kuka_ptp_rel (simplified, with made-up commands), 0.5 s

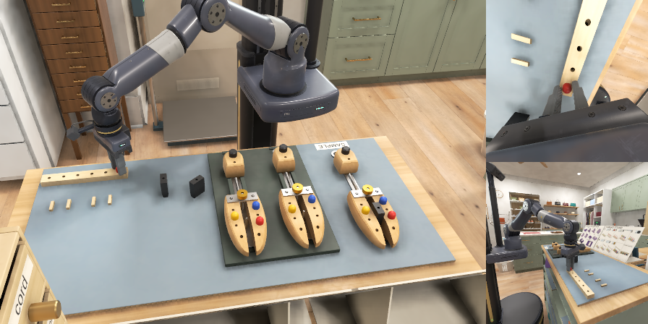R joints 66 67 39 0 74 0, 318 -585 39, 0 0 -100, -92 -40 0, 23. Torso joints 541. Base. Camera 1218 -551 766, -72 25 -64, 32 95 1

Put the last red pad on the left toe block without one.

PTP_REL {A1 -0.17, A2 -1.71, A3 -0.34, A4 -0.17, A5 1.92, A6 0.22}
GRIP(10.8)
